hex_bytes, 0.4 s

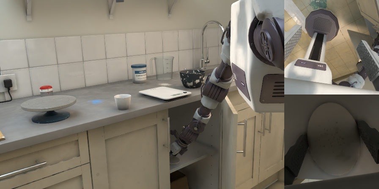R 113 688 1382, -45 79 42, 68 0 73, 91. L -68 -92 773, 0 100 0, 15 0 99, 104. Camera 1230, -1 23 97, 100 5 0

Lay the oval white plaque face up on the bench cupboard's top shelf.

7FF7FD8088027F9801000800800800800800800000
